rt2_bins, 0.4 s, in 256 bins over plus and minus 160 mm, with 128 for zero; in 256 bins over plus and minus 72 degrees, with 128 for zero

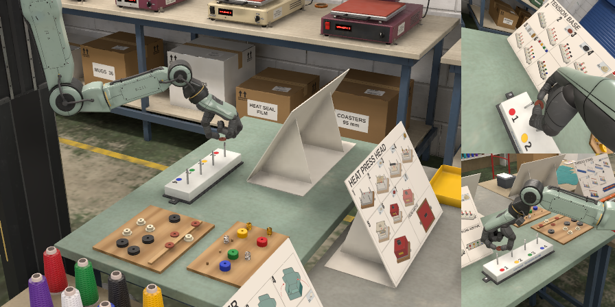R 454 328 99, 0 -1 -100, 82 57 0, 7, tips 22 37 129, 24 73 131, 8 53 80, -14 50 71. Base. Camera 1587 -1248 988, -52 74 -43, 82 57 -2

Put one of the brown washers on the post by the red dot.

0 127 136 121 128 128 128 255 128 128 128 128 128 128 128 128 128 128 128 128 128 128 128
